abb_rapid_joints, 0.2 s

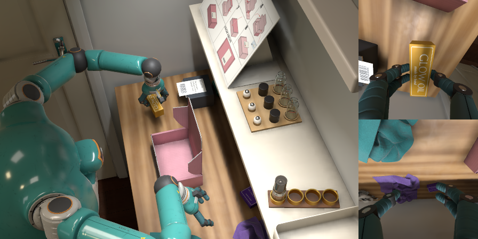R joints 89 74 -95 132 49 -70 10, 444 -247 152, 50 -10 -86, 20 98 0, 72, tips 0 -45 145, 12 44 147, -12 44 147. L joints 56 55 -43 96 63 -103 44, 478 307 106, 1 18 -98, -100 -1 -1, 34, tips 0 29 145, 12 -22 146, -12 -22 146. Torso joints 481. Base. Camera 140 -930 1595, 21 58 -79, 91 -40 -6
T_ROB_R: MoveAbsJ [89.3,74.4,-95.0,131.7,49.2,-69.9,10.3], vmax, fine, tool0;
T_ROB_R: g_MoveTo 72.2;
T_ROB_R: Set_thumb [0.0,-45.3,145.1];
T_ROB_R: Set_index [11.5,44.0,146.8];
T_ROB_R: Set_middle [-11.5,43.9,146.6];
T_ROB_L: MoveAbsJ [55.7,55.1,-43.4,95.9,63.0,-102.7,43.9], vmax, fine, tool0;
T_ROB_L: g_MoveTo 34.2;
T_ROB_L: Set_thumb [0.0,29.3,145.3];
T_ROB_L: Set_index [11.5,-22.1,146.4];
T_ROB_L: Set_middle [-11.5,-22.1,146.4];
Set_torso [480.9];
Set_base [0.0,0.0,0.0];

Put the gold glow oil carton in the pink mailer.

T_ROB_R: MoveAbsJ [89.3,74.4,-95.0,131.7,49.3,-69.9,10.3], vmax, fine, tool0;
T_ROB_R: g_MoveTo 72.4;
T_ROB_R: Set_thumb [0.0,-45.5,145.2];
T_ROB_R: Set_index [11.5,44.4,146.8];
T_ROB_R: Set_middle [-11.5,44.2,146.6];
T_ROB_L: MoveAbsJ [56.8,54.9,-46.9,107.3,64.0,-102.2,29.7], vmax, fine, tool0;
T_ROB_L: g_MoveTo 19.2;
T_ROB_L: Set_thumb [0.0,24.4,144.3];
T_ROB_L: Set_index [11.5,-18.0,145.5];
T_ROB_L: Set_middle [-11.5,-18.0,145.4];
